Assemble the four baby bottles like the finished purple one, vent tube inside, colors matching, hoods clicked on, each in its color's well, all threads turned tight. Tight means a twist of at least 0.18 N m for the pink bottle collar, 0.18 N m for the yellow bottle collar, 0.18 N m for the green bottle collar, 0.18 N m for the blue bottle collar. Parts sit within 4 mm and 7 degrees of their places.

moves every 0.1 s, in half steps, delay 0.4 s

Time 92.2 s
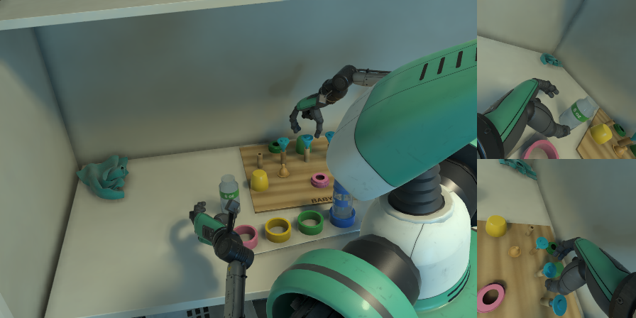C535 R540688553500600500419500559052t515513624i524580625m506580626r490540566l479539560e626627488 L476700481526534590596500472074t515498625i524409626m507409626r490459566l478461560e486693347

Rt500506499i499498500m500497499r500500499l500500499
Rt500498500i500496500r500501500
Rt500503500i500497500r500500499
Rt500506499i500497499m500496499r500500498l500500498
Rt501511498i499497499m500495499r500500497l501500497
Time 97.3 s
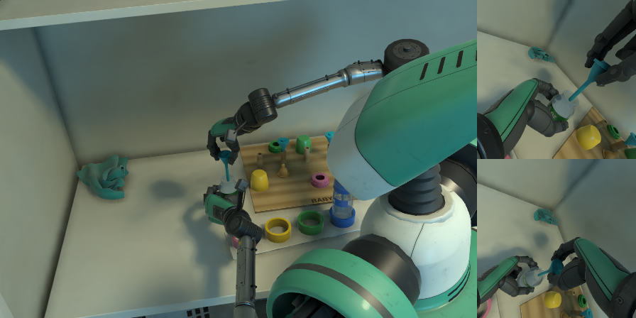C535 R480673499496599512418490556023t515527625i523565625m507564625r490540564l478539558e586611493 L481700500527534590596500472045t516487624i524428625m505427625r490458556l478458551e492691366

Rt500498500i500502500m500502500
R502508500t501497500i500503500m501502500
Rt501496500i500504500m500503500
Rt501493500i500506500m500507500
Rt501487500i500510500m500511500r500500501l500500501
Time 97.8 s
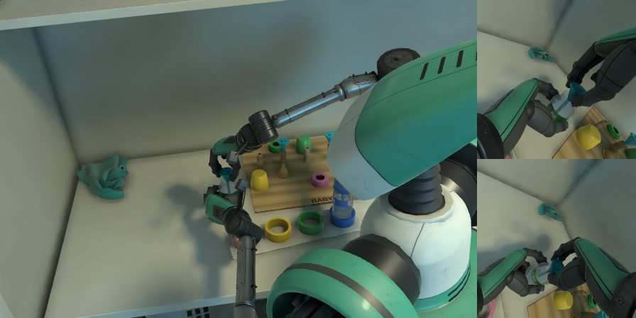C535 R480685499496599512418490556024t514526624i523565625m506565625r490540564l478539558e584616494 L481700500527534590596500472045t515487624i524428625m505427625r490457556l478458551e492691366

Rt501486500i500508500
Rt501488500m500505500r500500502
Rt500498500
Rt500503500l501500501
Lt502454485m501523492
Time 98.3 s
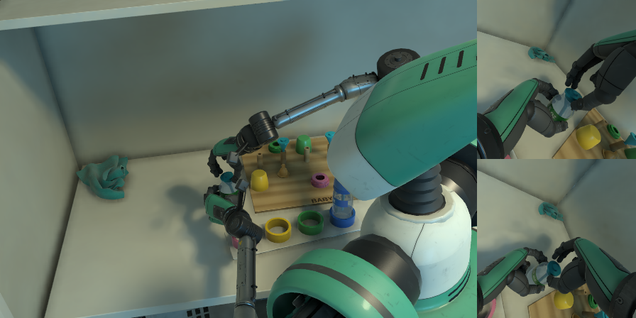C535 R480686499496599512418490556042t515518624i523575625m507575625r491540565l478539559e584616494 L481700500526534590596500472045t515487624i524428625m505427625r490457556l478458551e492691366

R500486500 L500502500
R502468500500498500500e504482497 L500506500
R516460496500492500500t499505500i500495500m500495500 L500510500
R535466493500484498500t499511500i500490500m500490500 L500514500
R556478493502476498500t500504500i500499500m499499500l500500499 L500514500
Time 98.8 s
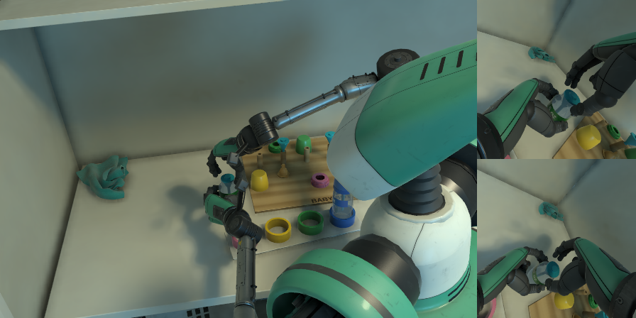C535 R480685499496599512418490556048t516515624i523578625m507578625r491540566l479539560e584617494 L481700500527534590596500472045t515487624i524428625m507427625r490457556l478458551e492691366

R570490493501468496500t500499500i500500501m500499500l499500500
R572502496499464496500t500502500i500497500m500497500l500501500
R569508501499462496500i500496500l500500501
R566512507501462496500i500495500l501500500
R560514512501462496500t500499500i501500500m500499500
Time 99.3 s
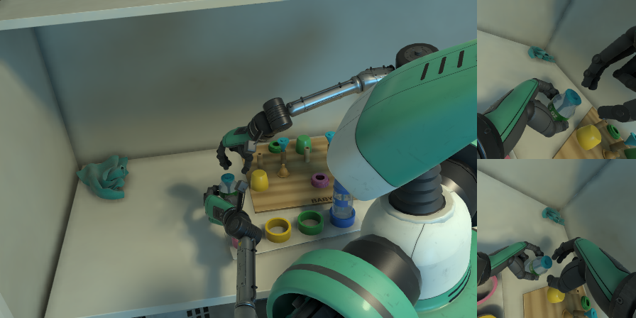C535 R489677497495599512411490544036t515522624i523573625m506573625r491540566l479539559e594614494 L481701500527533590596500472045t516487624i525428625m508427625r490457556l478458551e493691366

R555516519501462496500t500504499i500498499m500498499r500500499l500500499
R550518524501460496500t500501500i500499500m500499500r499500500
R544522530501460496500
R539522537503462496500t500504500i500497500m500498500r500500499l500500499
R534522542503462496500t500501500i500500501m500501500r501500500l500500501
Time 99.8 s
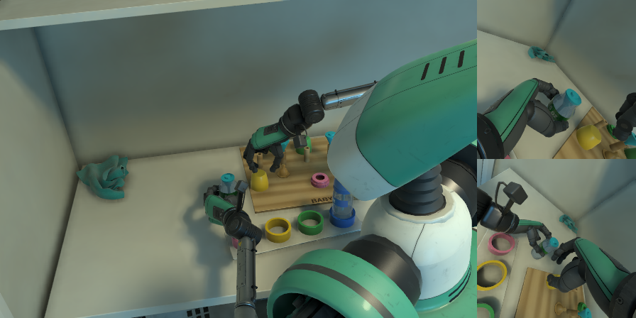C535 R506680498494599512401493511030t515523624i524569625m507568625r491540566l479539560e616620492 L481701500527533590596500472045t516487624i525428625m508427625r490457556l478458551e493691366

R528522545502462498500t500502500i500499500m500499500r501500500l501500500
R525526551502462498500t500499500i500501500m500501500r500500501l500500501
R520528558504460497500
R514526563504460497500i500501500e456494518
R509528567504462497500
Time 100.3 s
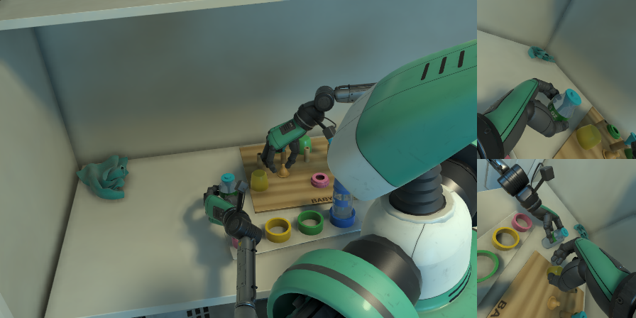C535 R517685507493599511403496476025t515527624i524567626m507567625r491540566l478539559e623625489 L481701500527533590596500472045t516487624i525428625m508427625r490457556l478458551e493691366

R504528572506462497500 Lt502454485i496523493
R498532573504464499500t500500501
R497530565504470499500
R496528549504478499500
R496518531502486500500
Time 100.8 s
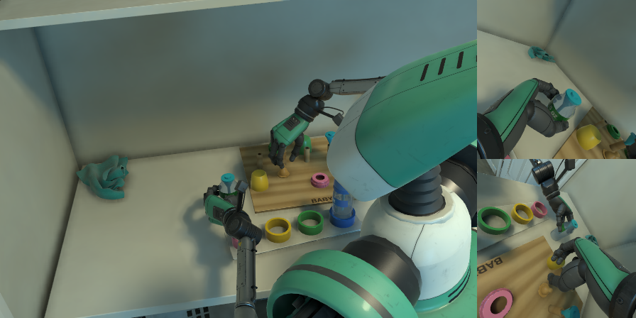C535 R522692524491599511417498444026t515526624i524567625m507567625r490540566l478539560e615625492 L481701500527533590596500472045t516487624i525428625m508427625r490457556l478458551e493691366

R498510514
hold
R500500502
hold
hold
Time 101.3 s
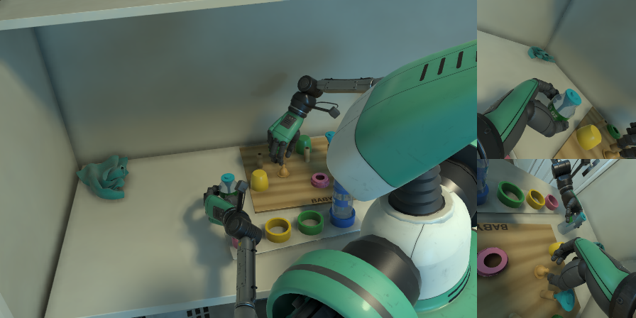C535 R520699536488599510432499427026t515526625i524567625m507567625r490540566l478539560e598629496 L481701500527534590596500472045t517487624i525428625m508427625r490457556l478458551e493691366

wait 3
R501502504
hold
hold
R498500500
hold
R500506500
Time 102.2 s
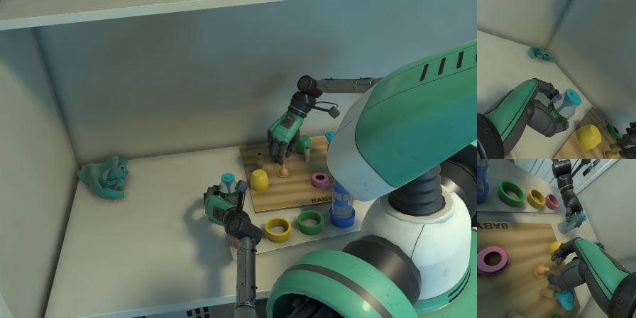C535 R521699537488599511431500427026t515526625i524567625m507567625r490540566l478539560e597629496 L481701500527533590596500472045t517487624i525428625m508427625r490457556l478458551e493691366

R504514499
R504522499
R502528500
R500528502t500506500i500495500m500496500
R500524502
R500516500t500506500i500494500m500495500
R498508500t500506500i500494500m500495500
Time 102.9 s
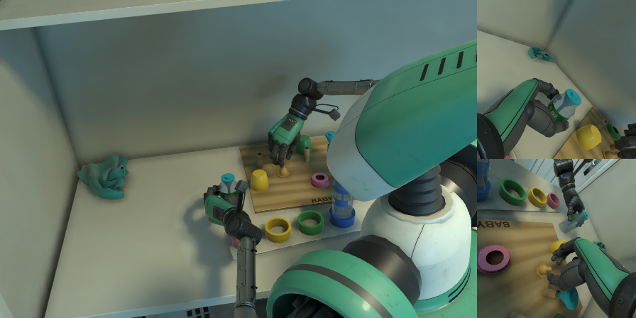C535 R521701536488599511431500427026t515526625i524567625m507567625r490540566l478539560e597630496 L481701500527534590596500472045t517487624i525428625m508427625r490457556l478458551e493691366

Rt500505500i500494500m500495500
Rt500506500i500494500m500495500
Rt500506499i500494499m500495500
Ri500494500m500498500
R500500502i500499499
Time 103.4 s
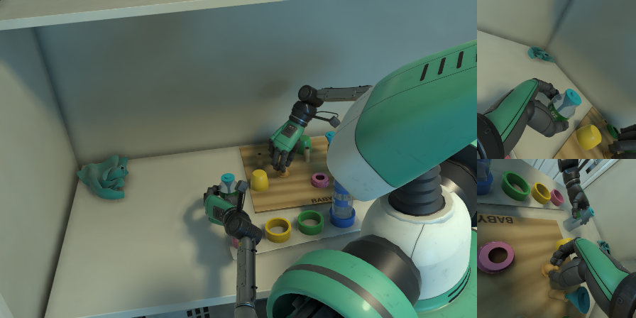C535 R521707536488599511431500427013t515533625i524561626m507562625r490540566l478539560e596633496 L481701500527534590596500472045t517487624i525428625m508427625r490457556l478458551e493691366

Rt500507498i499498499m499496498r500500498l501500498
Rt500509497m499495497r500500497
R500492498500502498500l501500497
R497476494500504500500i499498499m500494497r500500497e512480500
R493462479500510500500r500500497l501500497 L500512498
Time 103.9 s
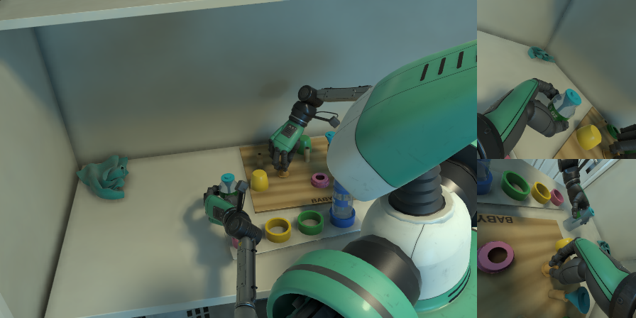C535 R521706536488599511431500427002t515538625i524552626m507559626r490540566l478539560e596633496 L481701500527534590596500472045t517487624i525428625m508427625r490457556l478458551e493691366

R488456457500520502500i500497499
R482454438499528504500r500500497l500500498
R474452429499534504500t499504499i500499500m500495498l500500498
R466452430499536504500r499501498l500501498
R461452435499536504500t499505498m500494498e535476489
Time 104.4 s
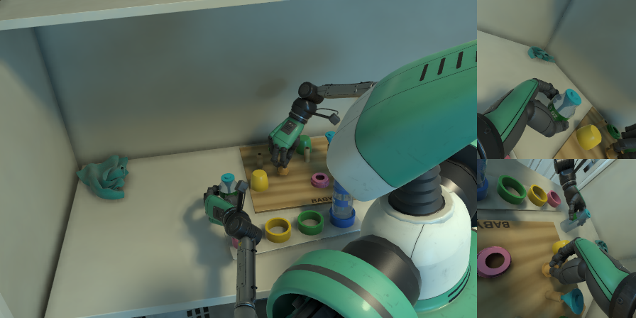C535 R521702534489599511429500430001t516540624i523552625m506559625r490540562l479539556e599629496 L481701500527533590596500472045t517487624i525428625m508427625r490457556l478458551e493691366

R455454437499538504500t499507498r500501499l500501499e517474494
R450454442499538506500t499508497i500499499r500501498l500501499
R447458449499538506500m499494497
R442458455499538504500l500501499e474480505
R436460460501538504500r500501499l500501499e458472506
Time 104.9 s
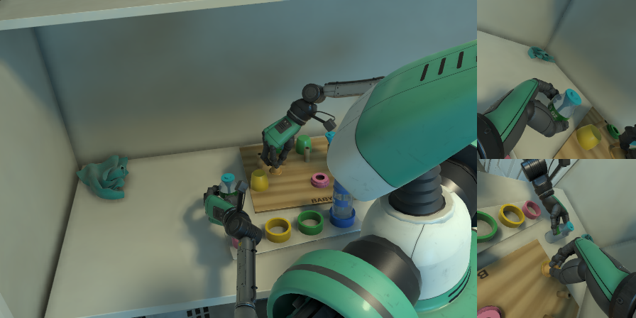C535 R514689517490598515411498454001t516539624i523551625m506559625r490541559l479540553e614623493 L481701500527533590596500472045t517487624i525428625m508427625r490457556l478458551e493691366

R431462465501538504500e444464505
R428464471501536506500e436460502
R426468477501536504500t498506498r499501499
R437478484501530504500
R452490490501522504500
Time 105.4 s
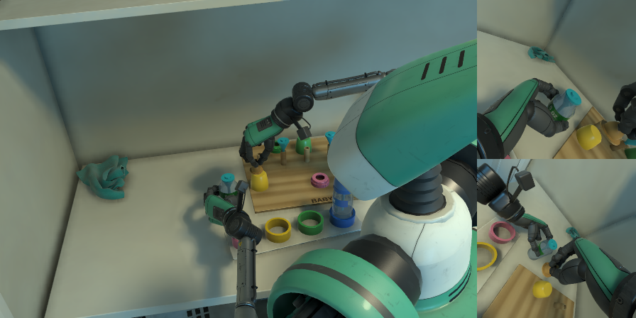C535 R499678504492598518401494487000t516540624i523551624m506558625r490542557l478542552e609616493 L481701500527534590596500472045t517487624i525428625m508427625r490457556l478458551e493691366

R471498498500514502500
R488500502
R498502500
hold
hold
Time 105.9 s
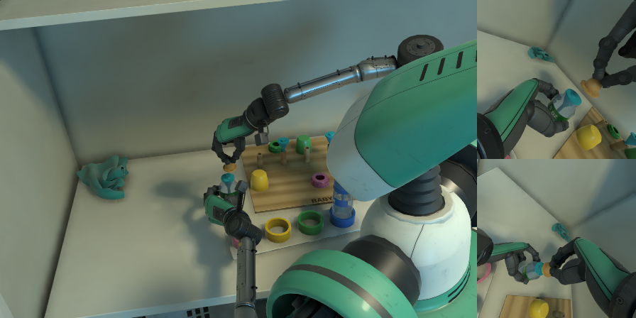C535 R482671498494598521402491515000t516540624i523551624m506558625r489543556l478542551e592608493 L481701500527533590596500472045t517487624i525428625m508427625r490457556l478458551e493691366

hold
R502508500496500499500
R504514499494500497500
R502522502
R500528502t498505499m500495498
R498528502t499502499m500498499
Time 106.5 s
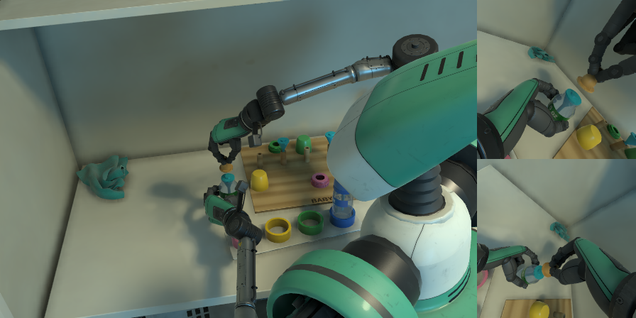C535 R481671498495597522402491518000t516540624i523551624m506558625r489543556l478542551e590608493 L481701500527533590596500472045t517487624i525428625m508427625r490457556l478458551e493691366

R498522500t500499500i500501500m500501500
R500512500i500502500m500502500e494498499
Rt500498500i500503500m500502500
Rt500498500i500503500m500502500
Rt500493500i501507501m500505500r500499501l500499501
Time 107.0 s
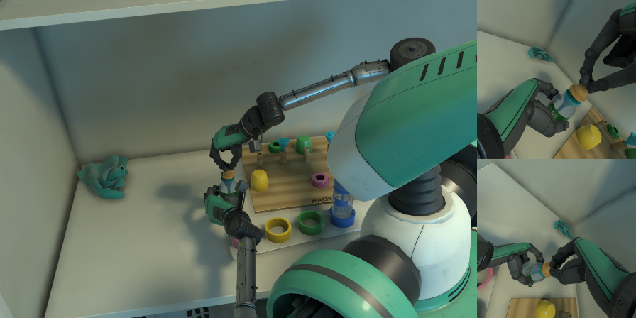C535 R482677498496598519402493518001t515539625i523551624m506559625r489543556l478542551e590610493 L481701500527533590596500472045t517487624i525428625m508427625r490457556l478458551e493691366

Rt500493500i501509501r500500503l500500503
R498492502t500495500i500507501m500502500r500499504l500499504
R501476504t500492500i500509501m500506500r500498507l501497504
R506470517500502500500t500488500i500513501m500511500l501497504
R517478538500504498500t500484500i500517500m500516500r500499505l501499503
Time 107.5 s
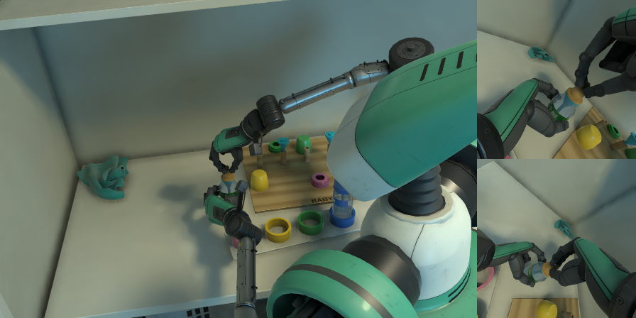C535 R482678498496598519402492518008t515536624i523555624m506562626r490543556l478542551e589610493 L481701500527533590596500472045t517487624i525428625m508427625r490457556l478458551e493691366

R529486563502506498500t500482500i500518500m500517500r500500502l500501503
R539494582503508496500t500485500i500515500m500514500r500500502l501500502e534506501
R547502595505508495500m500507500e530504500
R547506599505508495500
R548512601503508496500
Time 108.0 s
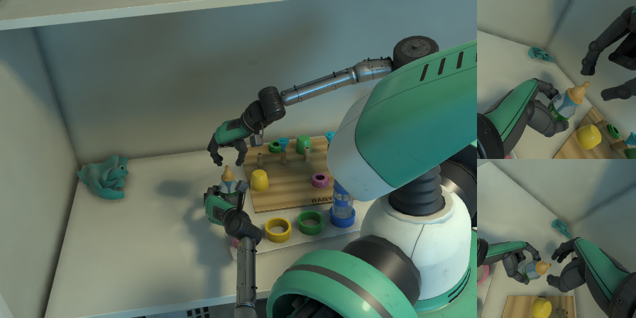C535 R483674501497598519402493520039t515520624i524574626m506575626r490540564l478539558e592609493 L481701500527533590596500472045t517487624i525428625m508427625r490457556l478458551e493691366

R548514601503510496500e519528506
R547520599505510495500
R547524597505508495500
R547532597505508495500
R545538595505508495500
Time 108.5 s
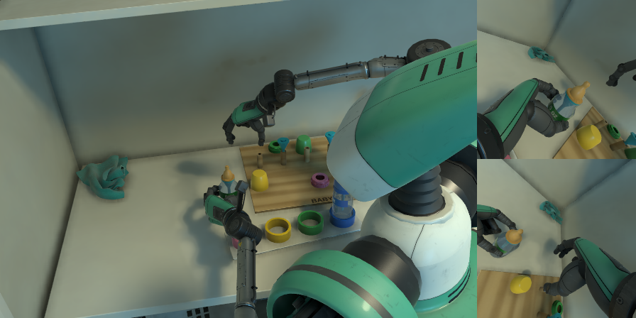C535 R495674526502597523404495526068t515506624i524588626m506588626r490540566l479539560e600612494 L481701500527533590596500472045t517487624i525428625m508427625r490457556l478458551e493691366

R542544591505508495500
R540554588503508496500
R536566576503508496500e471526506
R528578561504506497500e468528504
R520576544
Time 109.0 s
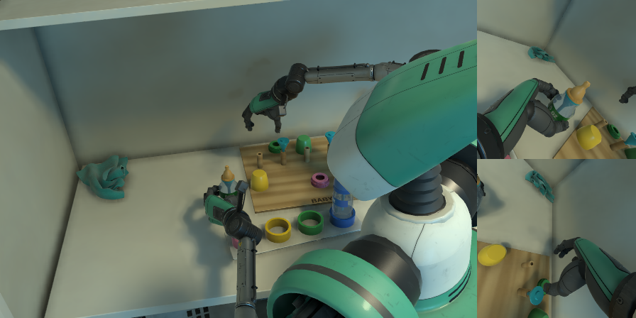C535 R508681552508596526406498534068t515505624i524588626m506588626r490540566l479539560e601619495 L481701500527534590596500472045t517487624i525428625m508427625r490457556l478458551e493691366

R509562523502502500500
R503540508
R500518502502500500500
hold
hold
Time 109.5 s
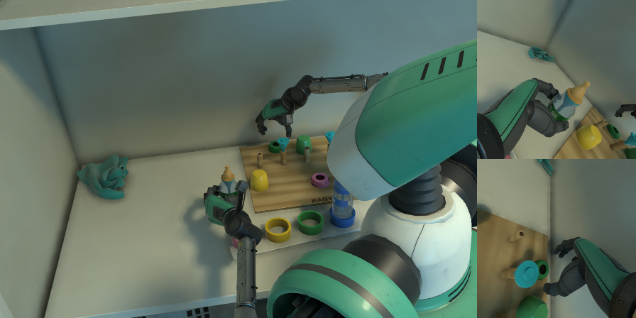C535 R517699570512595528408500539068t515505624i524588626m506588626r490540566l479539560e594627496 L481701500527534590596500472045t517487624i525428625m508427625r490457556l478458551e493691366

hold
hold
R496510501
R494520501
R494528501
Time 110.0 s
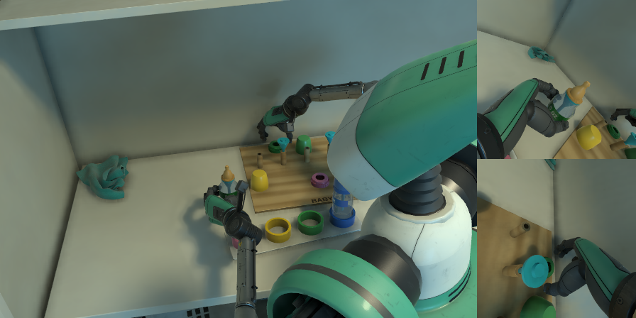C535 R518704571512595529408500539068t515505624i524588626m506588626r490540566l479539560e593629496 L481701500527534590596500472045t517487624i525428625m508427625r490457556l478458551e493691366

R498530500t500503500i500498500m500497500
R500528500t500505500i500496500m500495500 Lt501454485i497522494m497523493
R500522502t500505500m500495500
R498512500t500504500i500496500m500495500
R498506500t500504500i500496500m500495500
Rt500504500i500496500m500494500
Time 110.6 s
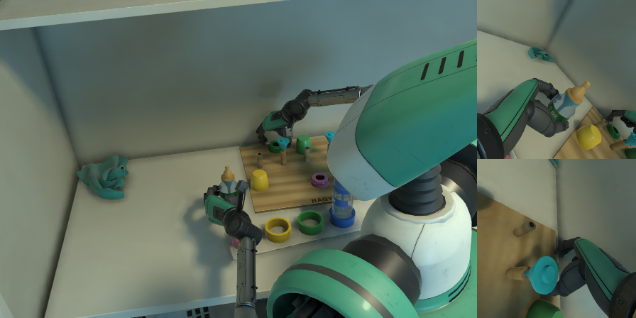C535 R517709571513595529408500539067t515506624i524588626m506588626r490540566l479539560e591632496 L481701500527533590596500472045t517487624i525428625m508427625r490457556l478458551e493691366

Rt500504500i500496500m500494500
Rt500504500i500496500m500494500
Rt500499500i500495500m500500499
hold
hold
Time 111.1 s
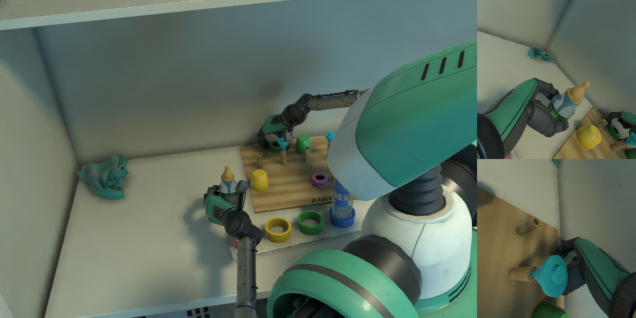C535 R517711571512595529408500539054t515513624i524584626m506579626r490540566l479539560e590633496 L481701500527533590596501472045t516487624i525428626m506427626r490457556l478458551e493691366

R500482500i500496500
R495458495498496498500
R478434483500488500500i500495500e514466500
R464424471500480500500i500495500
R450424456500472500500i500494500
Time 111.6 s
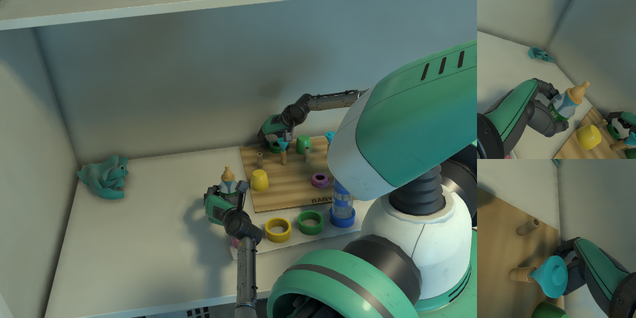C535 R517711571512595529408499539053t515512625i523582626m506578625r490540566l479539560e590633496 L481701500527533590596501472045t516487624i525428626m506427626r490457556l478458551e493691366

R445432447500466498500i500494500
R444440445500464500500i500494500
R446446443498464500500i500494500
R452452440498464500500i500494500e494484499
R453456438498462500500i500494500
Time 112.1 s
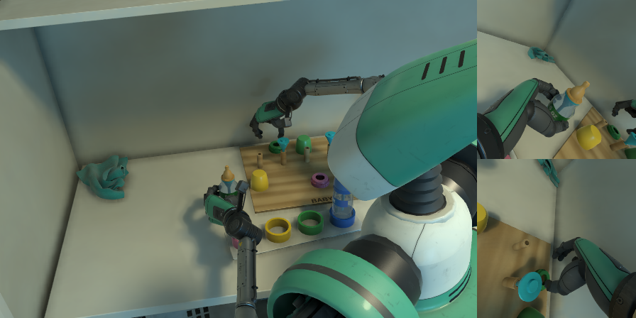C535 R510695565508595530404500526049t515512625i523574626m506578625r490540566l479539560e593626496 L481701500527533590596501472045t516487624i525428626m506427626r490457556l478458551e493691366

R457460435500462500500i500494500
R461466433500464500500i500494500 Lt500454485i497522493
R465468434498464498500i500494500
R469470432498464498500i500493500
R470474429500464500500i500493500e492492499
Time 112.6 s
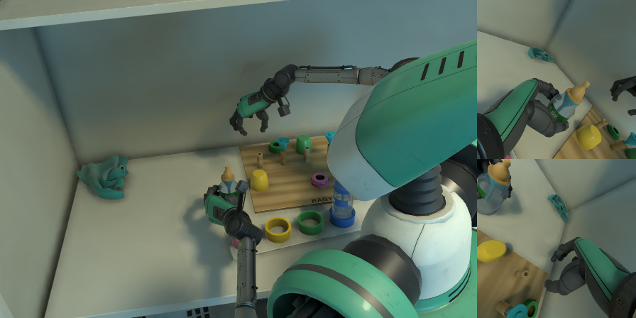C535 R496681548498595531400500493044t515512625i523564626m506578625r490540566l479539560e592623496 L481701500527533590596501472045t516487624i525428626m506427626r490457556l478458551e493691366

R474478429500464500500i500493499e490492499
R480482426498462500500t500509499i499496498m500497500r500500499e492494499
R482484426498464500500t499505500i500498500m500498501r501500500
R486490423498464500500t500507500m500496500
R490500423498464498500t500506500m500495500
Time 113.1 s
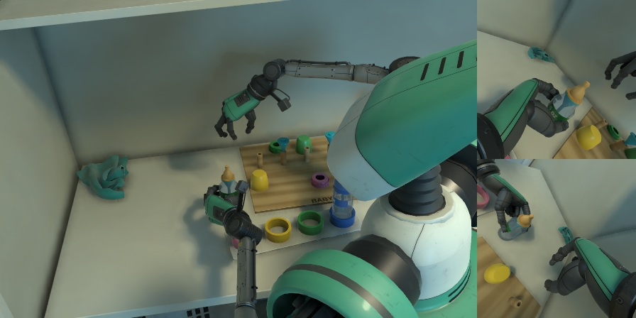C535 R486672530488595529408500460039t516512625i524555626m506578625r490540566l479539560e590621495 L481701500527533590596500472045t516487624i525428625m506427626r490457556l478458551e493691366

R493514428500466498500t500506500i500499499m501495500r499500500
R494526436500470500500t500506500m501495500r499500500
R496534456500480500500t500505500m500495500
R499534478498490500500t500505500m500495500
R501524494t500505500m500495500
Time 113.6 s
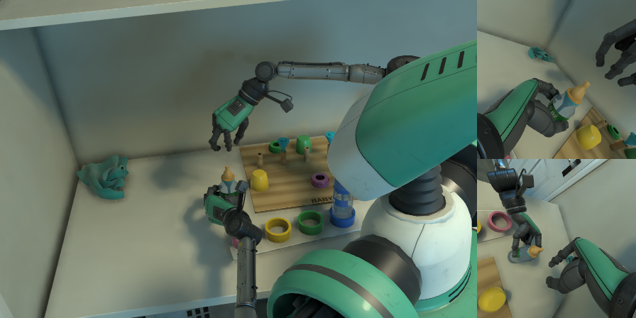C535 R482668509479595523427500431027t515520624i524551626m506574625r491540566l479539559e588621495 L481701500527533590596500472045t516487624i525428625m506427626r490457556l478458551e493691366

Rt500505500m500495500
Rt500505500m500495500
Rt499505500m500495500
Rt499505500m500495500
Rt500505500m500495500
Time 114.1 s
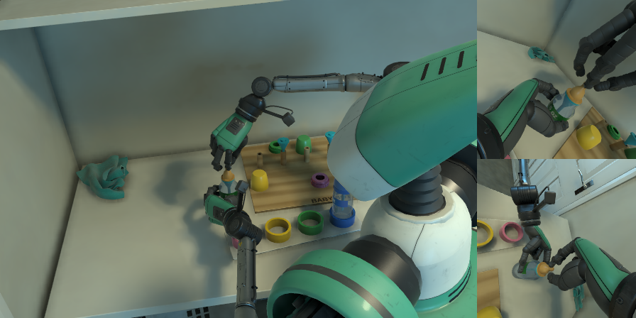C535 R481676498475595519439500421015t515528624i524550625m506566625r490540566l479539559e587625496 L481701500527533590596500472045t516487624i525428625m506427626r490457556l478458551e493691366

Rt500505500m500495500
Rt500505500m500495500
R496498503t500498500i500507500m500502500
R494488515500504500500t500491500i500513501m500509500e494488499
R490480530500510500500t500484499i500518500m500516499
